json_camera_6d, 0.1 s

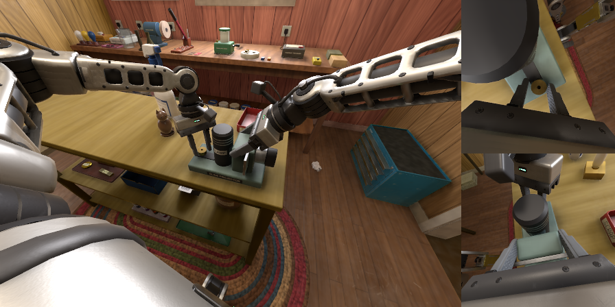R 25 -29 435, -65 37 66, 30 -67 68, 79. L -93 -14 505, 11 82 56, -85 37 -37, 37. Base. Head 27 45. Camera 1297, 0 -71 -71
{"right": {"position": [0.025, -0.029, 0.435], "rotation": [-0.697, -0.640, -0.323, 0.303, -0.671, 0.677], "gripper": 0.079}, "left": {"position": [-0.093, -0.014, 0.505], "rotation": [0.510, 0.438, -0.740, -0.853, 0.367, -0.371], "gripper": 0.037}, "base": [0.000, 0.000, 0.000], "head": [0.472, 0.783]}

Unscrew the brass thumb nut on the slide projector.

{"right": {"position": [0.025, -0.030, 0.436], "rotation": [-0.697, -0.640, -0.323, 0.303, -0.671, 0.677], "gripper": 0.072}, "left": {"position": [-0.094, -0.014, 0.506], "rotation": [0.318, 0.502, -0.804, -0.946, 0.228, -0.231], "gripper": 0.019}, "base": [0.000, 0.000, 0.000], "head": [0.471, 0.780]}
